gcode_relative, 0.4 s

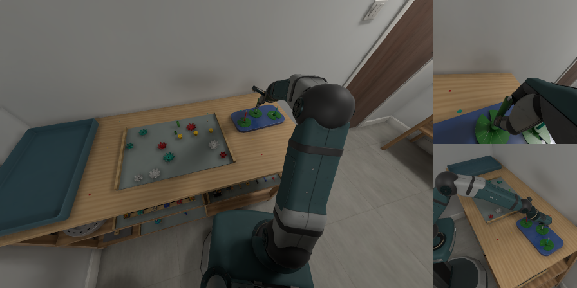R 727 9 79, 16 31 -94, 89 -45 0, 1, tips 15 35 124, 16 57 125, 7 45 62. Camera 14 181 615, 60 6 -80, 10 -99 0

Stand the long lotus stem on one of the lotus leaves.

G91 G1 X0.1 Y0.0 Z-21.4 A0.0 B0.0 C0.0 S0.0
